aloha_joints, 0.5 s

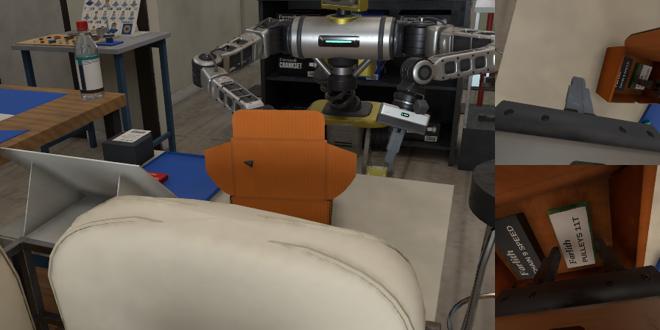R joints 81 23 -98 76 85 -76 45, 509 -106 34, 0 0 -100, 15 -99 0, 59. L joints 92 58 -95 115 -99 67 -112, 458 190 151, 29 -21 -93, 12 -96 26, 0. Torso joints 326. Base. Camera 1684 283 640, -87 -32 -38, -33 94 -4
[1.608, 1.015, -1.665, 2.011, -1.722, 1.162, -1.954, 0.00, 1.411, 0.403, -1.716, 1.321, 1.477, -1.331, 0.792, 0.54, 0.326, 0.000, 0.000, 0.000]

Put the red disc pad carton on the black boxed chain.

[1.596, 1.013, -1.671, 2.010, -1.735, 1.150, -1.952, 0.00, 1.492, 0.431, -1.681, 1.375, 1.528, -1.412, 0.794, 0.54, 0.332, 0.000, 0.000, 0.000]
